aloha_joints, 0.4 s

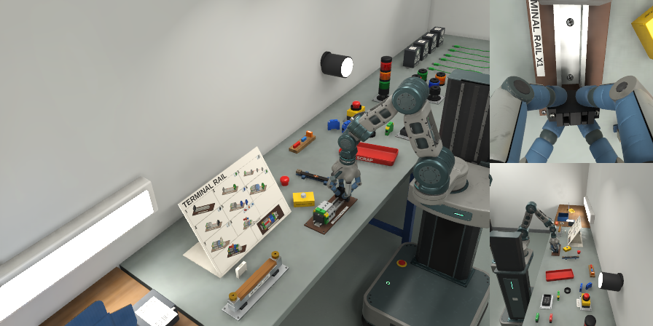R joints 1 82 15 129 3 30 51, 249 -325 853, -4 -10 -99, -71 -69 10, 21, tips 0 -20 156, 20 0 155, 0 20 155, -20 0 155. Torso joints 570. Base. Camera 1556 382 2015, -60 -57 -56, -63 77 -9
[0.014, 1.432, 0.265, 2.258, 0.057, 0.524, 0.892, 0.13, 0.000, -0.020, 0.156, 0.020, 0.000, 0.155, 0.000, 0.020, 0.155, -0.020, 0.000, 0.155, 0.570, 0.000, 0.000, 0.000]

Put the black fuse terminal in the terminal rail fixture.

[-0.004, 1.393, 0.279, 2.236, 0.062, 0.535, 0.946, 0.04, 0.000, -0.003, 0.147, -0.007, -0.003, 0.139, 0.000, -0.006, 0.139, 0.007, -0.003, 0.139, 0.570, 0.000, 0.000, 0.000]
